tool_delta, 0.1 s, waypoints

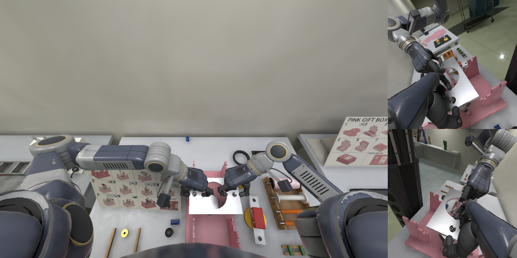R 147 544 100, -3 92 -40, -100 -3 -1, 26, tips 17 19 108, 17 75 108, 6 45 63, -10 43 56, -22 42 51. L 7 541 103, -3 98 -21, -100 -3 1, 26, tips 17 -18 109, 19 -74 108, 6 -45 63, -10 -43 57, -22 -41 51. Base. Head 0 52. Camera 1514, 0 79 61, 100 0 0

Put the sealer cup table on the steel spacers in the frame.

R500501500500500500485t502523490i504479490m500500500r500500500l501499502 L500500499500500500486t501476491i502521490m500500501r500500500l500500500 B500500500 E499499
